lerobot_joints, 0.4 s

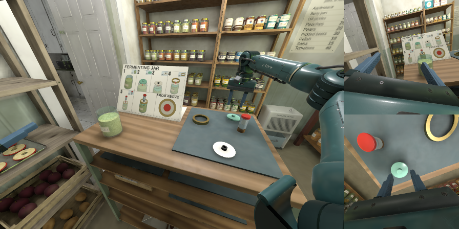R joints 130 61 -127 56 -73 99 -135, 474 -558 103, 1 2 -100, 81 59 2, 46. L joints 33 70 -27 110 -25 11 -99, 549 261 177, 75 -64 17, -54 -74 -40, 110. Torso joints 269. Base. Head -24 29. Camera 112 -37 343, 79 -36 -49, -41 -91 0
{"right_j1.pos": 129.7, "right_j2.pos": 61.0, "right_j3.pos": -127.4, "right_j4.pos": 56.1, "right_j5.pos": -73.0, "right_j6.pos": 98.5, "right_j7.pos": -135.5, "right_grip.pos": 42, "left_j1.pos": 33.3, "left_j2.pos": 70.5, "left_j3.pos": -27.1, "left_j4.pos": 110.5, "left_j5.pos": -25.3, "left_j6.pos": 11.3, "left_j7.pos": -99.0, "left_grip.pos": 100, "t1.pos": 268.6, "forward.pos": 0.0, "left.pos": 0.0, "turn_left.pos": 0.0, "pan.pos": -24.3, "tilt.pos": 29.2}

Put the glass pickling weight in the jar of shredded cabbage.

{"right_j1.pos": 127.3, "right_j2.pos": 61.4, "right_j3.pos": -127.4, "right_j4.pos": 54.6, "right_j5.pos": -73.0, "right_j6.pos": 96.5, "right_j7.pos": -135.0, "right_grip.pos": 42, "left_j1.pos": 63.9, "left_j2.pos": 69.6, "left_j3.pos": -69.0, "left_j4.pos": 114.0, "left_j5.pos": -25.5, "left_j6.pos": -2.4, "left_j7.pos": -84.0, "left_grip.pos": 100, "t1.pos": 268.6, "forward.pos": -0.2, "left.pos": 0.0, "turn_left.pos": 0.0, "pan.pos": -24.2, "tilt.pos": 29.2}
